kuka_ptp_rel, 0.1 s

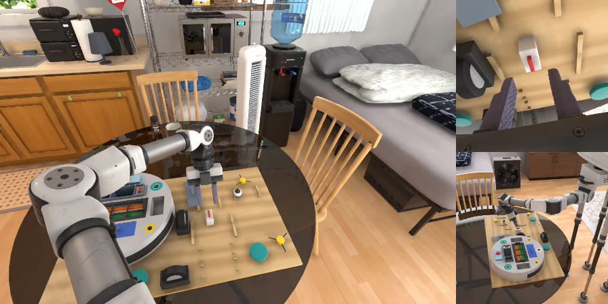R joints -27 98 103 88 65 93 -47, 700 -141 95, -38 7 -92, -19 -98 0, 38. Torso joints 592. Base. Camera 250 -32 656, 73 -30 -61, -37 -93 0

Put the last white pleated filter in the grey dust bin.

PTP_REL {A1 -1.52, A2 1.16, A3 -0.21, A4 4.02, A5 2.82, A6 -3.10, A7 -2.18}
GRIP(18.0)
